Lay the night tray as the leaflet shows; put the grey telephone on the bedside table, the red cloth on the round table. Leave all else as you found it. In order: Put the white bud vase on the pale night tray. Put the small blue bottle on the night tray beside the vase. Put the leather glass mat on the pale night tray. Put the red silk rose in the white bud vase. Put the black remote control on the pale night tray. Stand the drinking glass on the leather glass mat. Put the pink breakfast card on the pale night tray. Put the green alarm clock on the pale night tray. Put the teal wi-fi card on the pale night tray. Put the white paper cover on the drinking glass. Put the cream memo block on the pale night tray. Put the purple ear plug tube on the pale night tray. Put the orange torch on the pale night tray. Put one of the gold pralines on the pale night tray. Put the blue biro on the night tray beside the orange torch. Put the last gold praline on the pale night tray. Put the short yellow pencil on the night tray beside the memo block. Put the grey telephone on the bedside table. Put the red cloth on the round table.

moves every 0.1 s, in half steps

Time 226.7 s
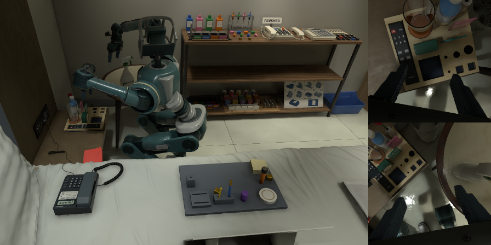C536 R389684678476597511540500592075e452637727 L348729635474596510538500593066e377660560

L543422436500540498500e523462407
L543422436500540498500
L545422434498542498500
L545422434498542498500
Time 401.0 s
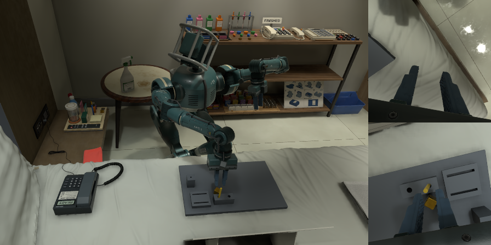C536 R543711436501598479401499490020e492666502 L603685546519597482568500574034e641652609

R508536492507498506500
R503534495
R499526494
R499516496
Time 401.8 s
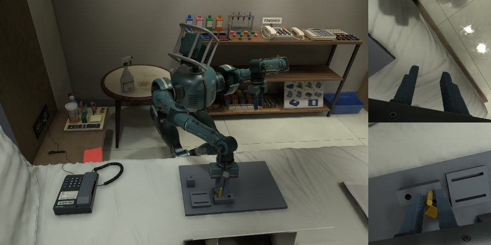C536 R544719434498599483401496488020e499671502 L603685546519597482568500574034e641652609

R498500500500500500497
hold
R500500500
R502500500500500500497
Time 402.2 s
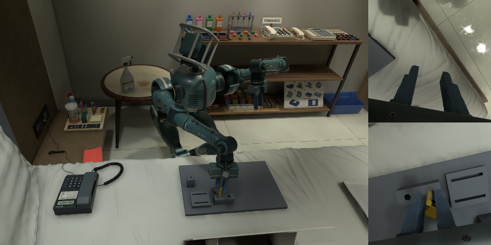C536 R544719434498599483401496488014e499671502 L603685546519597482568500574034e641652609

hold
R500500500500500500497
hold
R500500500500500500497
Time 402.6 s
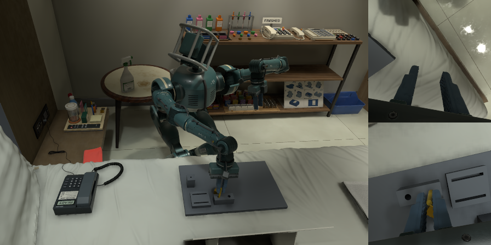C536 R544719434498599483401496488008e499671502 L603685546519597482568500574034e641652609

hold
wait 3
R500496500
R500490500
R500476500
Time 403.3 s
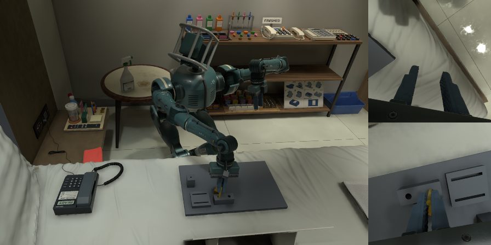C536 R544718434498599483401496488007e499671502 L603685546519597482568500574034e641652609

R500464500
R500452502
R500446510
R495450523
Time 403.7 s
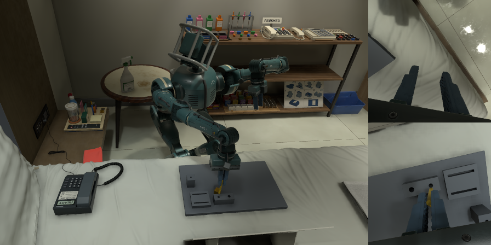C536 R544707436498599483401496488007e502667504 L603685546519597482568500574034e641652609

R490458535e434454494
R485466548498500500500e416454492
R483472566498498498500e407460494
R478476579e406466500
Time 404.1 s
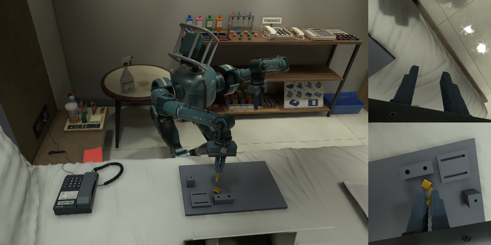C536 R542701445498598481401496488007e485658503 L603685546519597482568500574034e641652609

R476476591500498498500e412468507
R475474597500496498500e420472511
R474472599500496498500e427476515
R474472601500498498500e435478516
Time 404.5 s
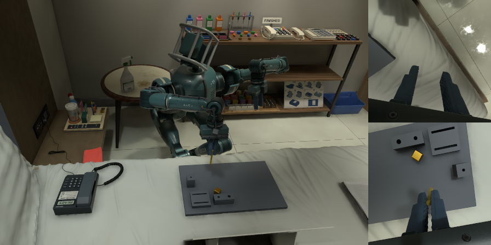C536 R536695465500598481401497486007e467652505 L603685546519597482568500574034e641652609

R473472603500498498500e441482518
R474472601500498498500e449482519
R474472601500498498500e454484521
R474474599500496498500e460484522
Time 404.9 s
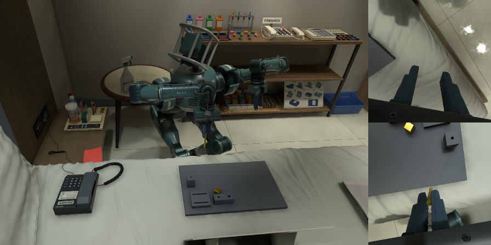C536 R529689489502598479401499484007e456648509 L603685546519597482568500574034e641652609

R476476591e467484521
R478478583e475484519
R484482562500498500500
R491488541
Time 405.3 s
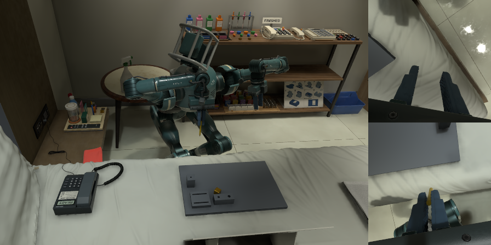C536 R525685504503598479402499482007e449645513 L603685546519597482568500574034e641652609

R496494520
R499498506
hold
hold
B499499495
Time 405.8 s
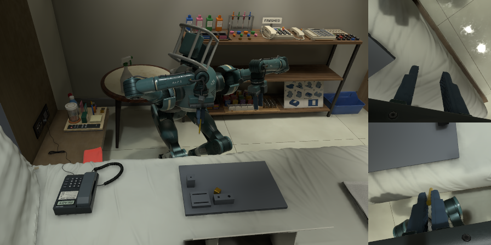C536 R524684506503598479402500482007e449645513 L603685546519597482568500574034e641652609

B497495482
B494491465
B491487449
R500500500500500498500 B489484439
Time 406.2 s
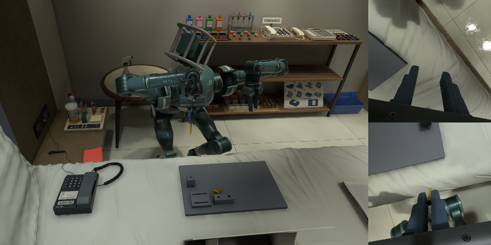C536 R514684506502598479401499489007e436645521 L595685541518597481573500569034e636652598

B489483437
B490484441
B491487451
B494492466
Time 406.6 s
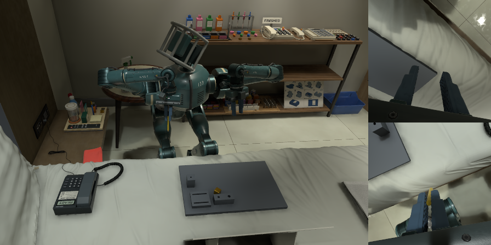C536 R487684510499598479400500507007e413645537 L573685529514597478584500554034e624652579

B497496484
B501497488
B503493477
B504488459
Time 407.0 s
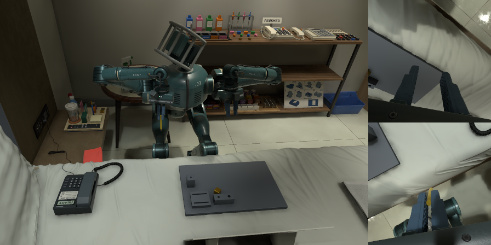C536 R478684512497598479401500513007e407645542 L565685526513597477587500549034e620652572

B505483445
B505481437
B505480436
B504482443
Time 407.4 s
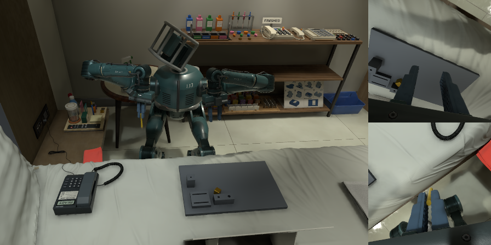C536 R451684515494598480405500532007e389645557 L540685512508597475595500532034e603652549

B504487457
B502492474
hold
hold
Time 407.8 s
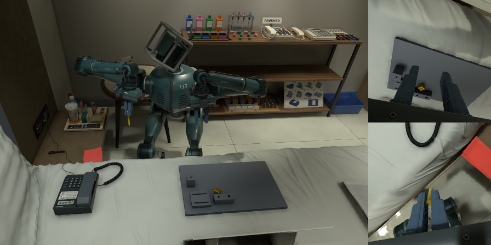C536 R439684518492598481408500540007e380645566 L526685508506597475597500523034e593652539

hold
hold
hold
L503508488500496500500
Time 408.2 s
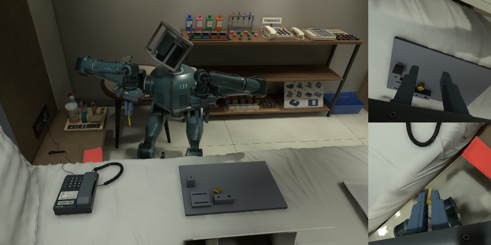C536 R439684518492598481408500540007e380645566 L527685508506597475597500524034e594652539

L506518473500492500500
L513532452500486500500
L517542434500480500500
L520550420500476500500
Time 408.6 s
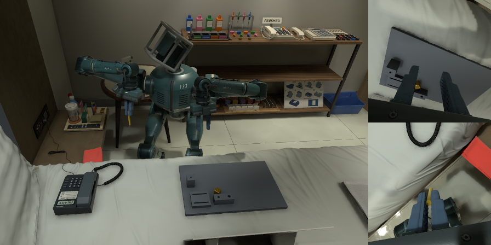C536 R439684518492598481408500540007e380645566 L530691499509597476594500533034e593656537

L519556412500474500500e486522479
L522558409500472500500e482520478
L523558407498472500500
L523558407498472500500
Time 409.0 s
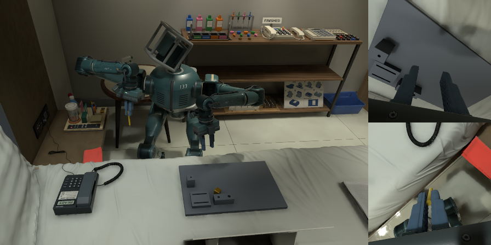C536 R439684518492598481408500540007e380645566 L535703479513597478586500552034e590661531

L520558408498472500500
L520558408500472502500
L520558408500474502500
L519554414498476500500e451522471
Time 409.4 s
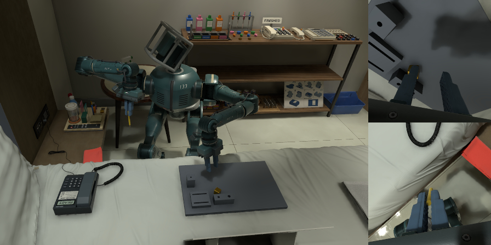C536 R439684518492598481408500540007e380645566 L539714462517597482575500566034e581668524

L516546426498478500500
L512532443498482500500
L508524463498488500500
L502510482
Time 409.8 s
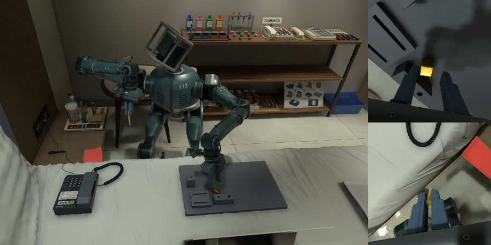C536 R439684518492598481408500540007e380645566 L543723448520597484564500577034e572672520

hold
hold
hold
L498504498500496500500
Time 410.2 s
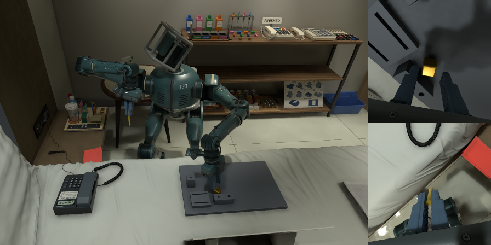C536 R439684518492598481408500540007e380645566 L543724447520597484563500577034e572672519

L498512498500490500500
L500522498500490500500
L503526497498492500500
L503524495
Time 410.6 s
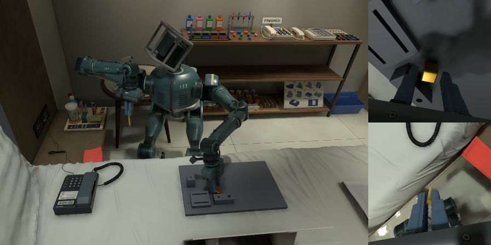C536 R439684518492598481408500540007e380645566 L543728446521596484558500582034e571674519

L503520497
L502514498
L502510498
hold
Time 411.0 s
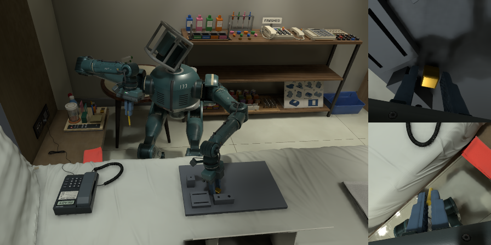C536 R439684518492598481408500540007e380645566 L543731446521596484558500582034e571676518

hold
hold
L502500500502498502500
L504500501
L504500501500496500500
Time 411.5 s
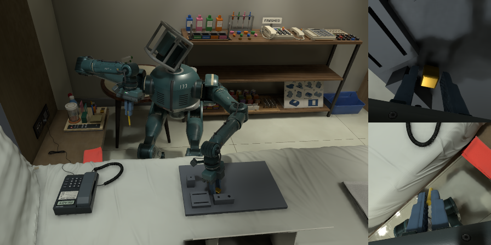C536 R439684518492598481408500540007e380645566 L544731446520597485557501582034e571676518

L502500500
L502500500500498500500
hold
hold
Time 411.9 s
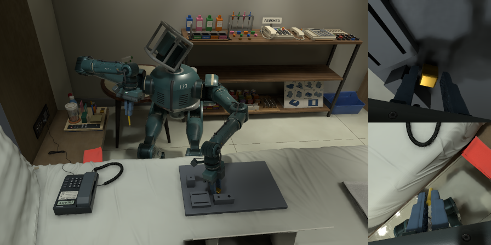C536 R439684518492598481408500540007e380645566 L544731446521597485556501583034e571676519

hold
L500500500500500500497
L500500500500500500496
hold
L500500500500500500497
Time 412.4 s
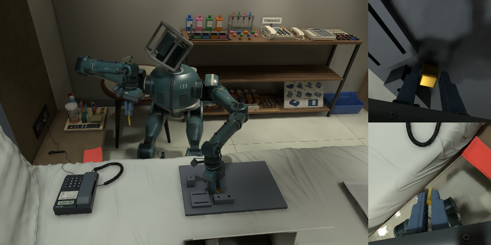C536 R439684518492598481408500540007e380645566 L544731446521597485556501583027e571676519

hold
L500500500500500500497
hold
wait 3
L500496498
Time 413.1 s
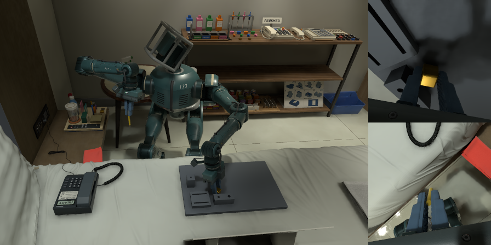C536 R439684518492598481408500540007e380645566 L544731446521597485556501583025e571676519

L500490500
L499478504500502500500
L497466512500504500500
L492454527500508500500
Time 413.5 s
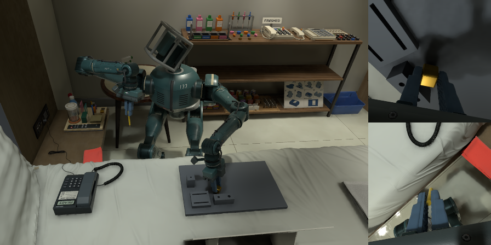C536 R439684518492598481408500540007e380645566 L544727447521597485557501582025e572674519

L488448544500514500500e533466517
L484444562500522500500e545462526
L481444578502526498500e548464531
L480444584502528500500
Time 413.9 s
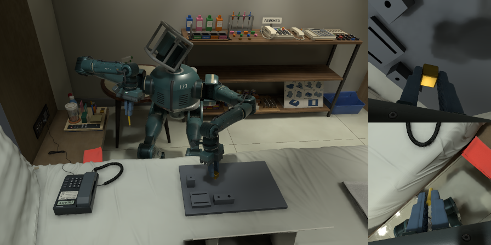C536 R439684518492598481408500540007e380645566 L541715459519597482568500573025e581667524

L479446586502528500500
L479446587500528500500
L477444587500530500500
L477444587502530500500e525472528
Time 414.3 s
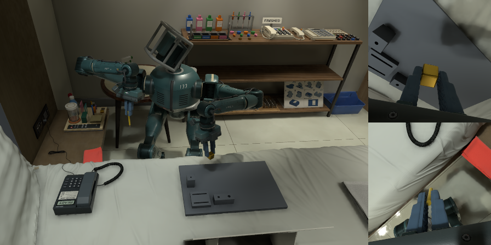C536 R439684518492598481408500540007e380645566 L536703478514596478582501557025e589662531

L477446585502528498500e519470527
L477444587502528498500
L477446585502528500500
L478450579502528500500
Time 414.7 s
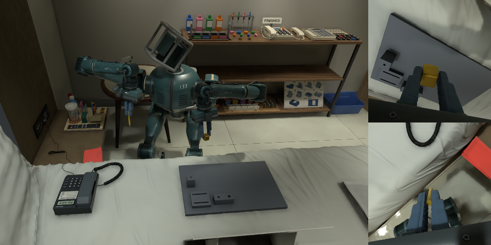C536 R439684518492598481408500540007e380645566 L531693494511596476591500541025e593656536

L481456569502524500500
L486466552502518500500
L490478535500512500500
L494490517
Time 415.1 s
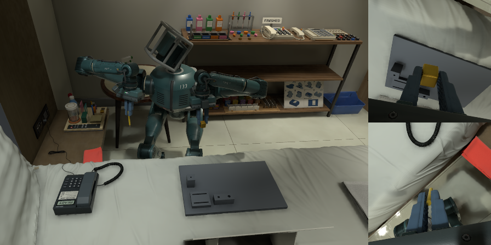C536 R439684518492598481408500540007e380645566 L527684508506596475597500525025e594653539

hold
L500500500502500500500
Le499494504
hold
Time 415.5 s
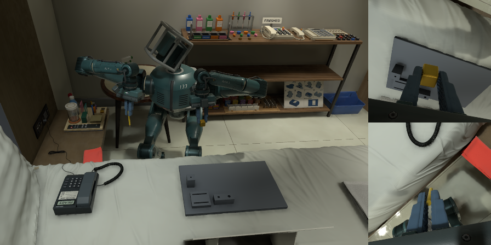C536 R439684518492598481408500540007e380645566 L527684508506597475597500524025e594653539

hold
hold
B500500492
B499500478
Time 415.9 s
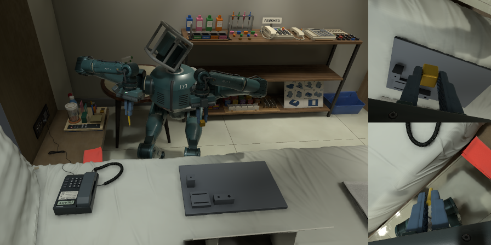C536 R439684518492598481408500540007e380645567 L527684508506597475597500524025e593652539

B498499462
B498499448
B497499438
B497499431
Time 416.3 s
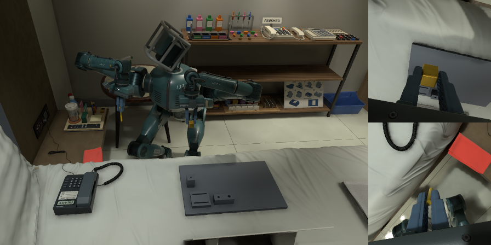C536 R426684528489598482415500553007e375645584 L511684505502597475600500510025e582652526

B497498429
B497499430
B497499435
B498499443
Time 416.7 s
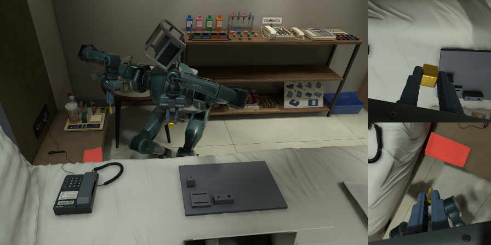C536 R410684545486598485428500569007e372645610 L489684505497597475599500489025e562652511

B498499456
B499499470
B499500486
B500500491
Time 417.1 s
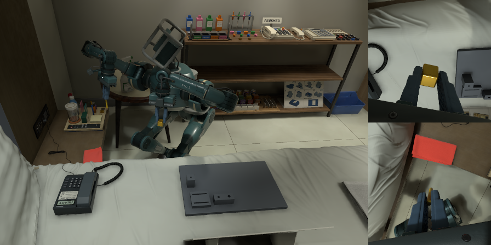C536 R404684554484598486435500576007e372645623 L479684506495597475598500480025e552652505

B499499482
B499498466
B499498451
B498498440
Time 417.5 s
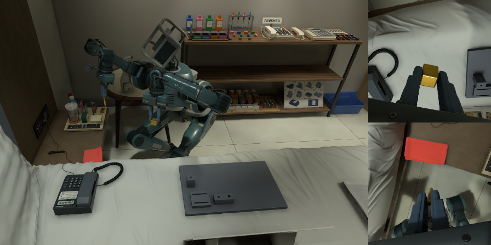C536 R399684563483598488442500582007e373645634 L469684509492597476596500471025e541652501

B498498432
B498498428
B498498429
B498497434
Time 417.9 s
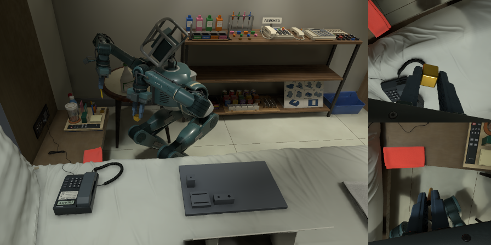C536 R390684584481598491460500592007e380645660 L447684517488597478587500451025e517652494

B498498443
B499498454
B499499468
B499499484
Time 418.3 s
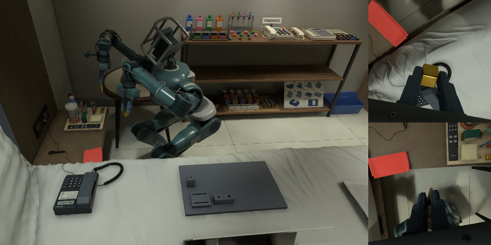C536 R387684599480598494473500596007e387645676 L435684525485597479580500440025e499652493

B500500491
B500499484
B500499468
B499498452
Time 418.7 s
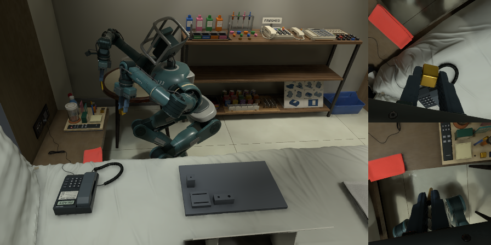C536 R386684606480598495479500598007e391645682 L429684529483597481576500435025e493652493

B499497440
B499497433
B499497429
B499497429
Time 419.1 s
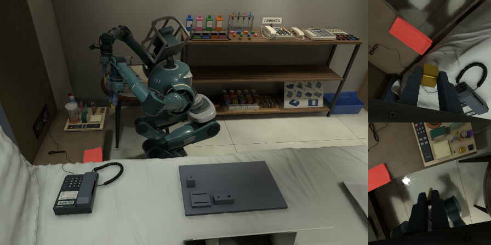C536 R385684625479598499495500600007e405645701 L415684541480597484565500424025e469652496

B500497433
B500497440
B500498452
B499498466
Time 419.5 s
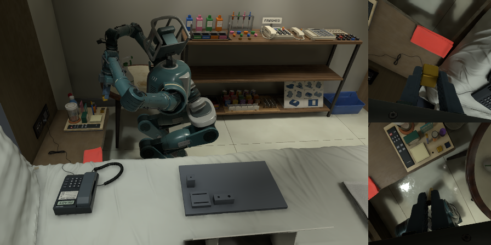C536 R389684646479598503515500599007e421645717 L402684559478597487549500413025e447652503

B499499481
B500500490
B501500486
B501499472
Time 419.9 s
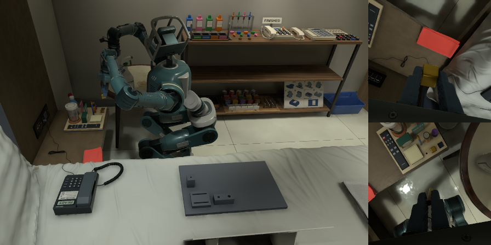C536 R391684653479598504521500598007e426645720 L398684565477597489543500410025e441652506

B500497455
B500497443
B501497434
B501497430
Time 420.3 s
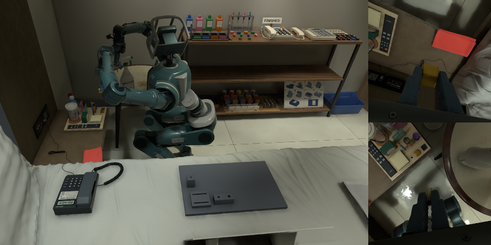C536 R397684669480598507536500593007e443645730 L390684581475597493528500404025e424652516

B501497428
B500497432
B500497439
B500498450
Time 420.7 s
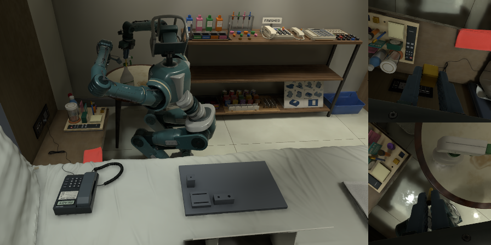C536 R409684689482598511554500584007e466645739 L385684604475597498508500400025e404652533

B501498463
B501499478
hold
hold
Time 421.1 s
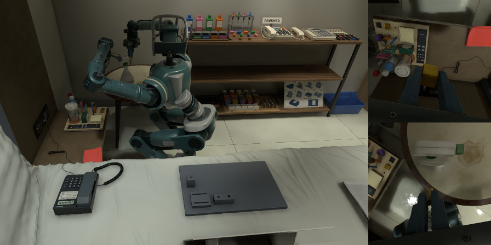C536 R414684695483598512560500580007e475645741 L383684613474597500501500400025e398652541

hold
hold
L496512509
L492526519
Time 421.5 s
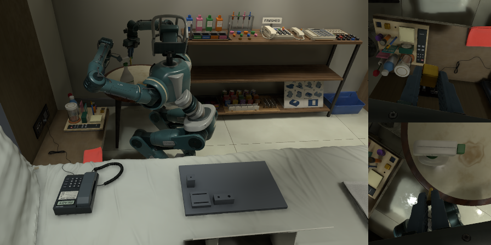C536 R414684695483598512560500580007e474645741 L383685613474597500501500400025e398653541

L486546534500498500500
L484562546
L479578557500496500500
L476584562e471522555
